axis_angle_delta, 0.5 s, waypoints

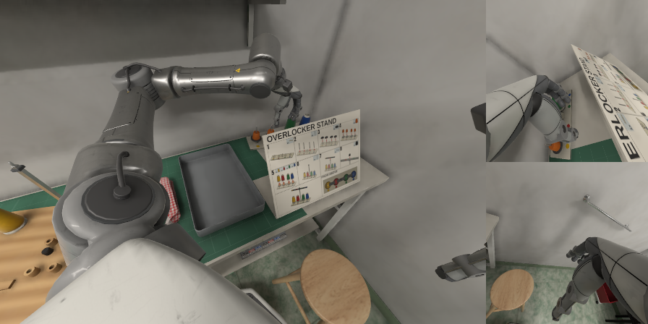R 349 -161 322, 0 0 -100, 54 -84 0, 104, tips 9 -10 133, 25 112 135, 7 113 135, -11 113 131. L 624 261 252, 2 2 -100, -96 29 -1, 56, tips 13 -15 134, 25 -87 135, 7 -87 136, -11 -44 71. Base. Camera 119 52 552, 56 45 -70, 62 -78 0

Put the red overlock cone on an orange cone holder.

right position: 0.1 -0.1 0.0; thumb: 0.0 0.0 0.0; index: 0.0 0.0 0.0; middle: 0.0 0.0 0.0; ring: 0.0 0.0 0.0
left position: 0.1 -0.1 0.0; gripper: 5.6; thumb: 0.0 0.0 0.0; index: 0.0 0.0 0.0; middle: 0.0 0.0 0.0; ring: 0.0 0.0 0.0
base: -2.0 0.6 3.3
